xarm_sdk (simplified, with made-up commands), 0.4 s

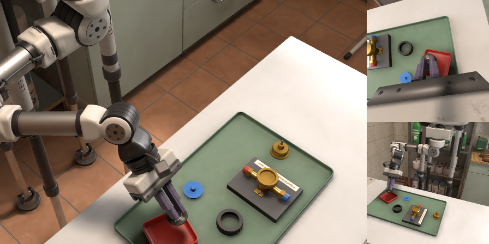R 701 -172 96, 61 4 -80, 6 -100 0, 10. Camera 1067 -566 1010, -43 48 -76, 74 67 1
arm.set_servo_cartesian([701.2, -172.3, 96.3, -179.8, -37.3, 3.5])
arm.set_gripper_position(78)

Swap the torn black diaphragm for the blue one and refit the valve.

arm.set_servo_cartesian([697.2, -185.4, 63.5, -179.9, -37.2, 1.0])
arm.set_gripper_position(49)
